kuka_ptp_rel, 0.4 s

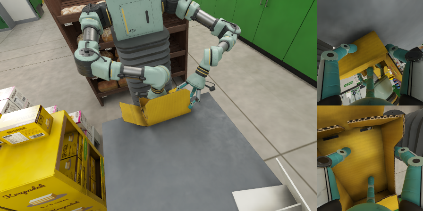R joints 83 12 -104 86 -114 100 82, 439 -39 25, -25 -9 -96, -75 65 13, 103, tips 0 -57 146, 52 31 146, -51 33 146. L joints 54 45 -66 107 -121 69 41, 491 106 54, 17 -59 -79, 98 16 10, 74, tips 0 47 146, 38 -20 146, -39 -22 147. Torso joints 363. Base. Camera 1012 -132 640, -67 13 -73, 29 95 -10

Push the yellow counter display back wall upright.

R: GRIP(103.2)
L: PTP_REL {A1 1.43, A2 -1.51, A3 -1.16, A4 1.07, A5 -6.90, A6 6.16, A7 13.55}
L: GRIP(76.8)
L: SET_thumb({thumb_x 0.0, thumb_y 3.0, thumb_z 0.0})
L: SET_index({index_x 3.1, index_y -1.7, index_z 1.0})
L: SET_middle({middle_x -2.3, middle_y -1.8, middle_z -0.1})
